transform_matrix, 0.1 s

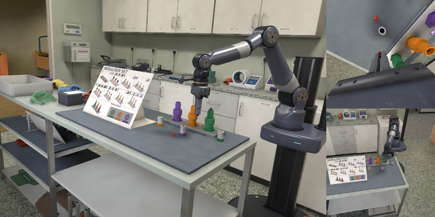R 539 -271 136, 0 0 -100, -62 -79 -1, 7. Base. Camera 1486 324 421, -74 -63 -25, -66 75 6
matrix: 0.786 -0.618 0.003 0.539 -0.618 -0.786 0.004 -0.271 0.000 -0.005 -1.000 0.136; gripper: 0.007
base: 0.000 0.000 0.000

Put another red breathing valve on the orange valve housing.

matrix: 0.764 -0.646 -0.001 0.502 -0.646 -0.764 0.001 -0.304 -0.002 0.000 -1.000 0.151; gripper: 0.000
